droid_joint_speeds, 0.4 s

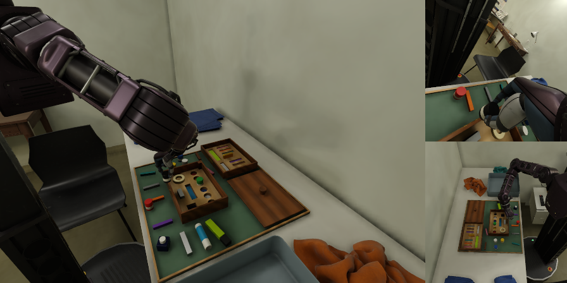R joints 21 72 -64 113 96 -48 -81, 268 -216 125, 0 0 -100, -19 98 0, 13, tips 13 19 104, 13 53 106, 6 37 54, -8 34 50, -18 33 45. Torso joints 819. Base. Camera -45 -729 573, 64 59 -49, 66 -75 -3

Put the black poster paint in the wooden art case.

[0.27, -0.24, 0.12, -1.05, 0.33, -0.93, -1.26, 1.00, 0.000, 0.000, 0.000, 0.000, 0.000, 0.000, 0.000, 0.003, -0.005, 0.000, 0.000, -0.003, 0.000, 0.000, 0.000, 0.000, 0.000, 0.000, 0.000]
